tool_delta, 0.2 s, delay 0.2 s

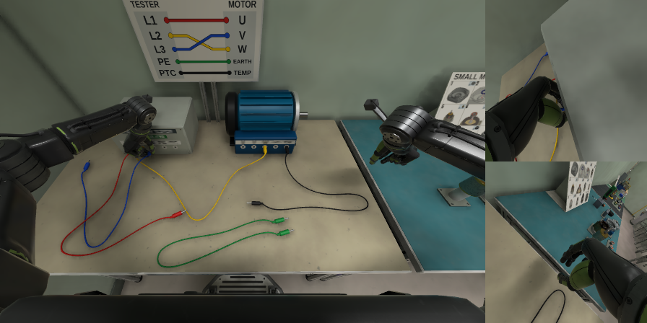R 438 443 356, -2 100 7, 95 0 30, 21, tips 15 29 124, 24 65 125, 7 65 125, -10 40 66, -22 39 60. L -372 526 459, 17 98 7, 98 -18 10, 8, tips 15 -34 124, 24 -57 125, 6 -57 125, -10 -43 56, -22 -42 51. Base. Head 0 52. Camera 585, 0 79 62, 100 0 0

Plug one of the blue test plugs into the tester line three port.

R500500500500500500501t500500500i500500500m500500500r500501499l500500500 L508502501500500498492t502479492i498511496m499511494r500500500l500500500 B500500500
